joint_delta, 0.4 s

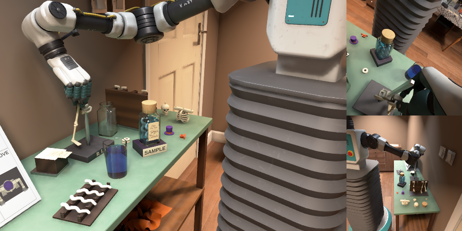R joints 9 66 91 92 -109 -95, 317 -512 167, -8 -20 -98, -25 95 -18, 0, tips 15 37 124, 16 57 125, 7 45 65, -10 42 58, -22 41 52. Torso joints 359. Base. Camera 750 209 427, -72 -61 -34, -65 76 2

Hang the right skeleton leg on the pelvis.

R498496497496504502500t500507498i501493498m500500500r500499500l501499501 B500500500
